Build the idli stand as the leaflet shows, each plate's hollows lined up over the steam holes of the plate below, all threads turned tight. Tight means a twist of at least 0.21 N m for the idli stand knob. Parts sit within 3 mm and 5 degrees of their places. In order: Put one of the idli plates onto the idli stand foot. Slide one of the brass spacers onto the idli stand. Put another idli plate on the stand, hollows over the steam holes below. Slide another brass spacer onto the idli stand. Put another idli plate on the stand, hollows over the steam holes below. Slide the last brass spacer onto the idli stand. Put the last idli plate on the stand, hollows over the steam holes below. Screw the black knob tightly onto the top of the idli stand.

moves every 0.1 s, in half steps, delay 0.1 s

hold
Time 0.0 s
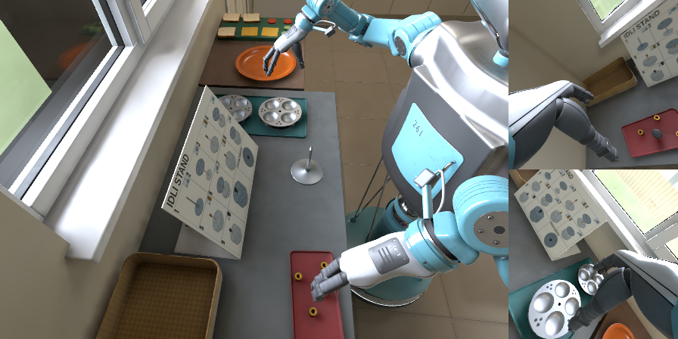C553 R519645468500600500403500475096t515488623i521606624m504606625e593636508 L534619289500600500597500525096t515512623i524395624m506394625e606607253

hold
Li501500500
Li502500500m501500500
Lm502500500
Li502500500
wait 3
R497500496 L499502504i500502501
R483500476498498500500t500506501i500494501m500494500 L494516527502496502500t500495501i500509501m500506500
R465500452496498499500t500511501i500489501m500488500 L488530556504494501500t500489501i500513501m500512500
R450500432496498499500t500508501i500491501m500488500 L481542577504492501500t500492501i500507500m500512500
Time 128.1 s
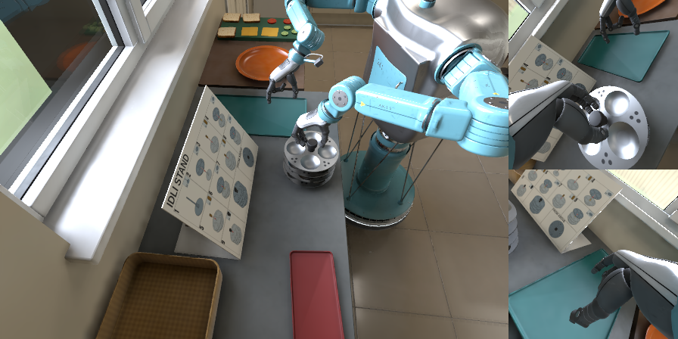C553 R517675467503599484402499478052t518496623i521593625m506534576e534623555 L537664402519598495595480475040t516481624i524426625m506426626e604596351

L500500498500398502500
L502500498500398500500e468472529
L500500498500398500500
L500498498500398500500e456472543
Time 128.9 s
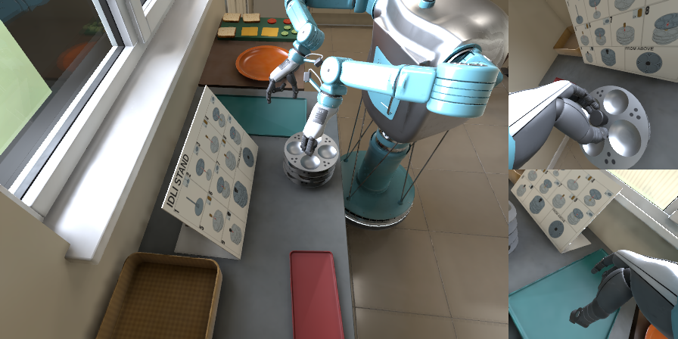C553 R517674467503599483402499478052t518496623i521593625m506534576e534623555 L537664402507598518532480593040t516481624i524426625m506426626e588587366

L502502500498430500500e474494530
L502500500500460500500
hold
hold
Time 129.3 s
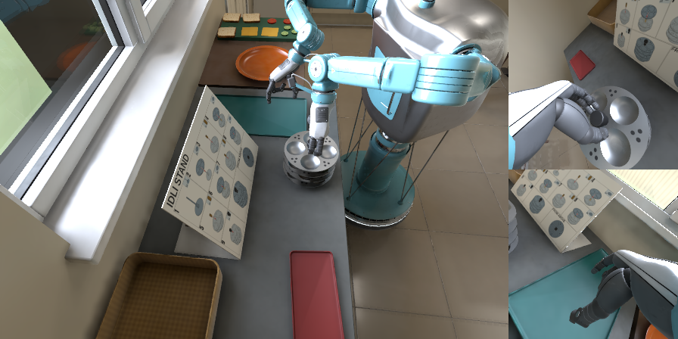C553 R517674468503599483402499478052t518496623i521593625m506534576e534623555 L537664402500598519500481598040t516481624i524426625m506426626e585586370

hold
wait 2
Lt500495500i500504501m500506500
hold
Lt499495500i500505500m500506500
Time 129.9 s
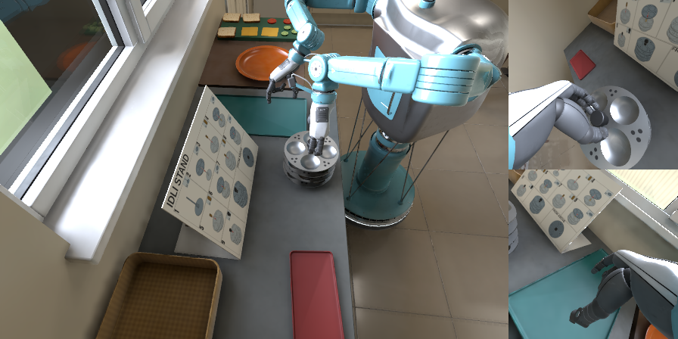C553 R517674467503599483402499478052t518496623i521593625m506534576e534623555 L537664402501598519501481598033t516477624i524429626m506430626e585586370

Lt499496500i500507500m500506500
Lt500496500i500507500m500506500
Lt500496500i500501500m500501500
Lt500495499i499503499m500503499
Lt501485496i499508497m500507496
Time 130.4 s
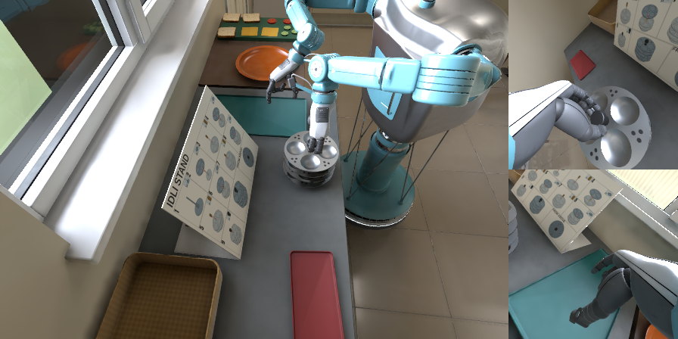C553 R517674467503599483402499478052t518496623i521593625m506534576e534623555 L537664402501598519501481598025t515473624i524433626m506434625e585586370

Lt502476492i498513496m499513494
Lt503475491i498514495m499513494
L498500500500508502500t503475491i498515496m499513495
L498502500500524502500
L496502501500544500500
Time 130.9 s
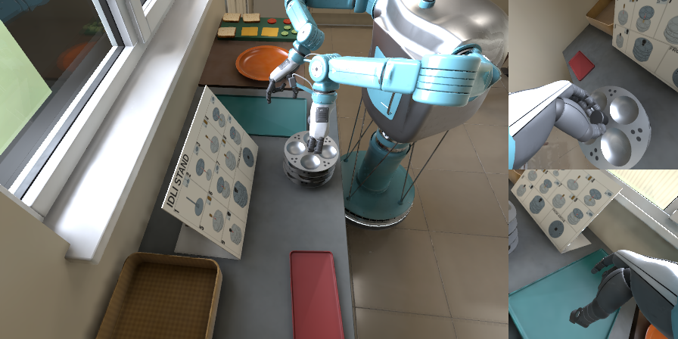C553 R517674468503599483402499478052t518496623i521593625m506534576e534623555 L537664402501598519508481598023t515473624i524433626m505435625e585587369

L496504501500564500500
L496504501502582500500e533504467
L496502503502598500500
L495502505500608500500
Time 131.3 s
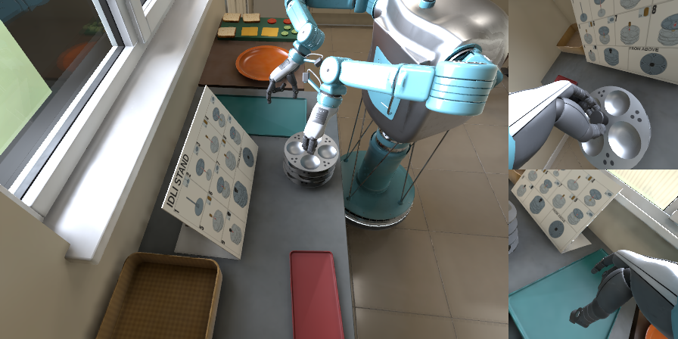C553 R517674467503599483402499478052t518496623i521593625m506534576e534623555 L536664402513598514568481571023t515473624i524434626m505435625e592588362

L497504505500610500500e547526452
L499504504502610500500
L499504506502610498500e541526463
L499504506502608498500
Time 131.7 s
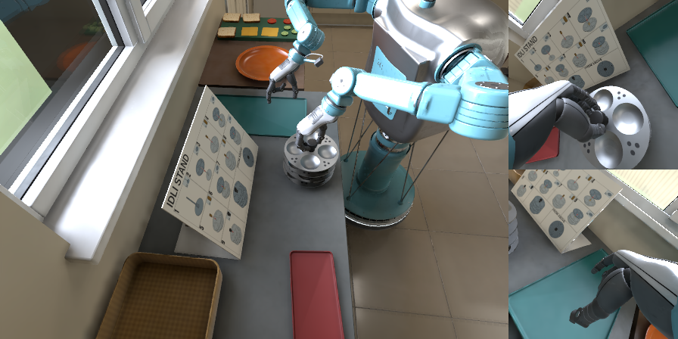C553 R517674467503599483402499478052t518496623i521593625m506534576e534623555 L536664402519598502598481510023t515473624i524434626m505435625e601593353

L501502506502604500500
L503502506502602500500
L503504506500604500500e494542489
L505504505500606498500
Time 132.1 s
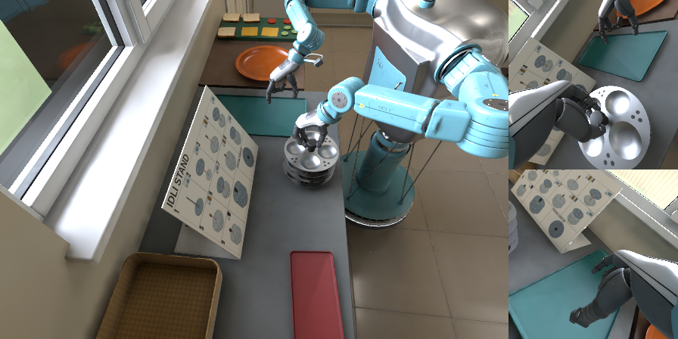C553 R517674467503599483402499478052t518496623i521593625m506534576e534623555 L536664402515598488578481440023t514473624i524434626m505436625e603601350

L505504503500608498500
L505504503500608498500
L506502501500610498500e453518523
L506504501500610498500t503474491m501511496
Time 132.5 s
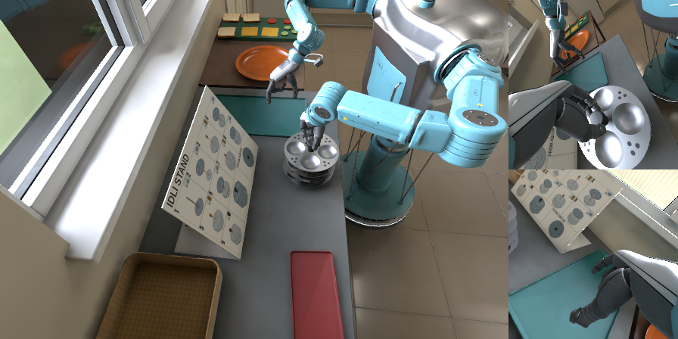C553 R517674467503599484402499478052t518496623i521593625m506534576e534623555 L536664403502598481511481402023t515473624i524434626m505436625e596607352

L506504499500610498500
L506504499500610498500e449506538
L506504497498612498500
L505504495498612498500e458492541
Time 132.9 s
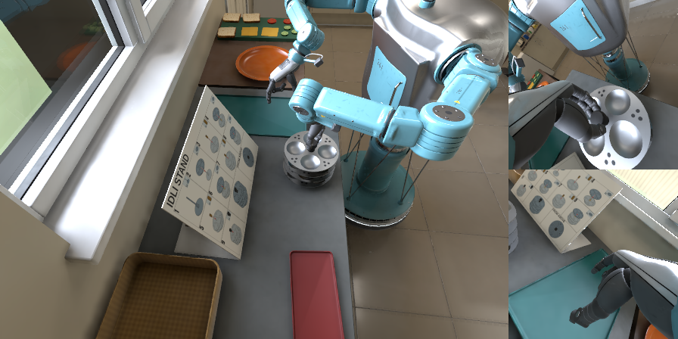C553 R517674468503599483402499478052t518496623i521593625m506534576e534623555 L537664403487598486437481424023t515473624i524434626m507436625e585608360

L503504495498610500500
L503504495496604501500e469494533
L501504494496588501500
L499502496498566498500
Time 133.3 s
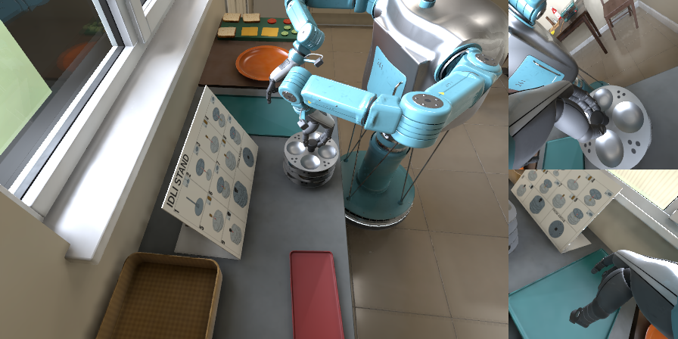C553 R517674468503599483402499478052t518496623i521593625m506534576e534623555 L537664403481598498403481487023t515473624i524434626m507436625e579607366

L499502496498536500500
L499504496498512500500
hold
hold
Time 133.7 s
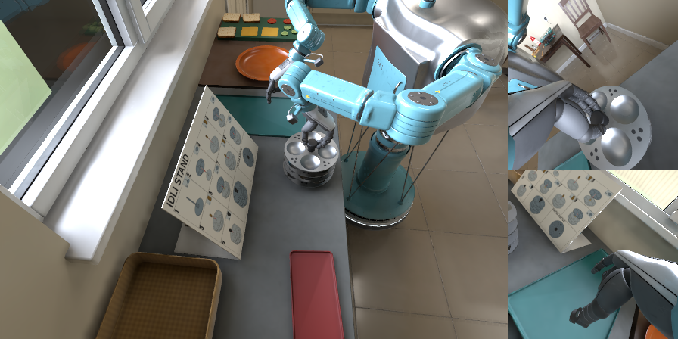C553 R517674468503599483402499478052t518496623i521593625m506534576e534623555 L537664403481598501402481503023t515473624i524434626m507436625e578607367

L500502498498496500500t502483495i498509497m499507497
L500502498498492500500t500496499i500502499m500502499
L500504498498484502500t500501500i500499500m500499500e504492497
L500502500500472502500t500501500i500499500m500499500
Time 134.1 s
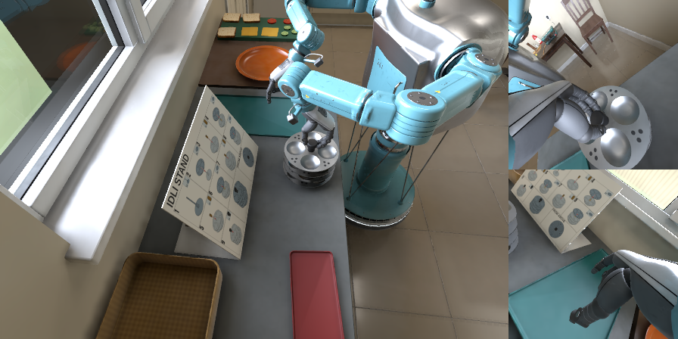C553 R517674468503599483402499478052t518496623i521593625m506534576e534623555 L537664403481598499402481497026t514475624i525434625m507435625e578607367

L500502500500456500500t501501500i500498500m500498500
L500502502500438500500t501502500i500497500m500498500
L498500502500420500500t501506500i500493500m500492500
L498498502500406500500t501507500e528500471
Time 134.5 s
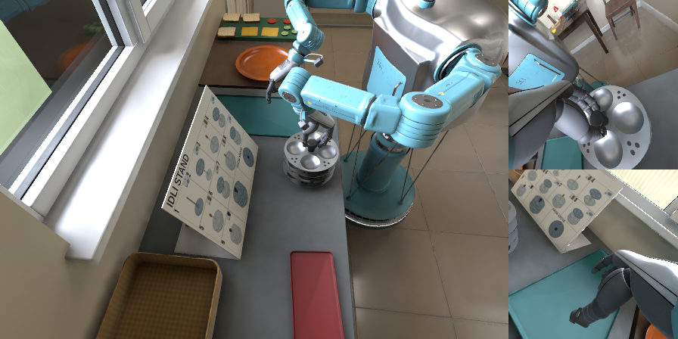C553 R517674468503599483402499478052t518496623i521593625m506534576e534623555 L537665403483598491412481456033t515478624i524430626m507431625e581608364

L498498502500402500500t501504500
L498498502500400500500t500501500e541492465
L498500500500400500500t500499500i499500500
L498500500500400500500
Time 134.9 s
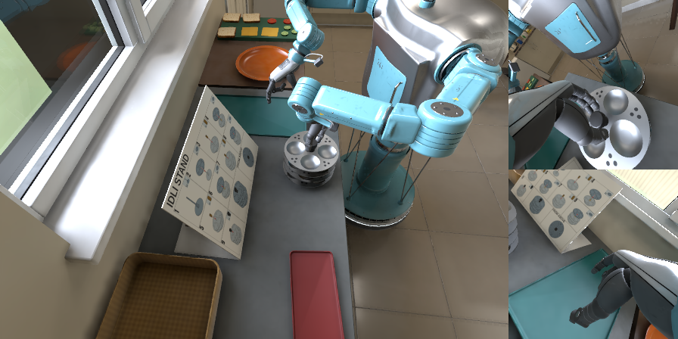C553 R517674467503599483402499478052t518496623i521593625m506534576e534623555 L537664403493598482465480409041t515482624i524426626m507426625e589607357

L496500501500398500500t500499500e550486468
L496498501500398500500
L498498500502400500500
L498498498502400502500e540476484
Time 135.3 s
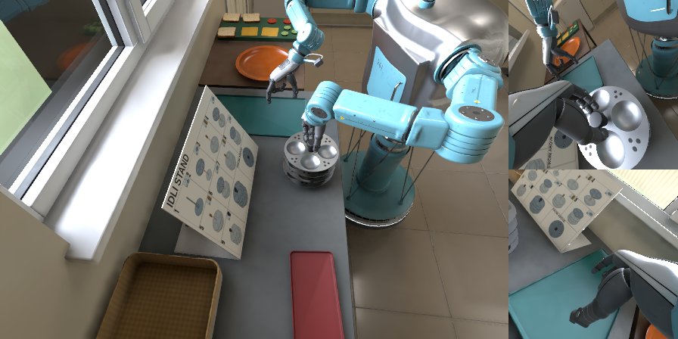C553 R517674468503599483402499478052t518496623i521593625m506534576e534623555 L537664403509598483544480413040t515481624i523426625m507426625e599604351

L498500498500400500500
L498500498500398500500
L498502498500398500500e513466504
L497500496500398500500
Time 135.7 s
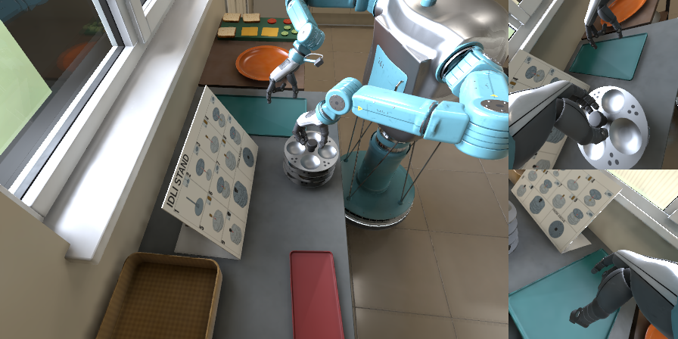C553 R517675467503599484402499478052t518496623i521593625m506534576e534623555 L537665403518598493592480466040t515481624i523426625m507426625e604597351

L500498498500398500500
L500498498500398502500
L500500498500398502500e468468531
L499500496500398500500
